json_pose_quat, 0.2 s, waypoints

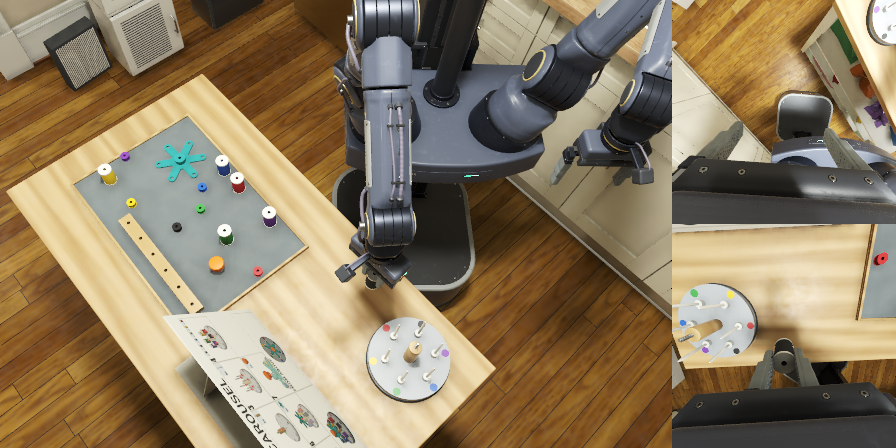R 463 -188 155, -1 -1 -100, -72 -69 1, 27. L 319 205 294, 0 0 -100, 0 -100 0, 110. Base. Camera 874 -314 1185, -45 5 -89, 1 100 5
{"right": {"position": [0.463, -0.188, 0.155], "rotation": [0.004, 0.919, -0.394, -0.002], "gripper": 0.027}, "left": {"position": [0.319, 0.205, 0.294], "rotation": [0.000, -1.000, 0.000, -0.001], "gripper": 0.110}, "base": [0.000, 0.000, 0.000]}

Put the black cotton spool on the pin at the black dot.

{"right": {"position": [0.497, -0.147, 0.167], "rotation": [0.002, 0.919, -0.394, -0.002], "gripper": 0.000}}
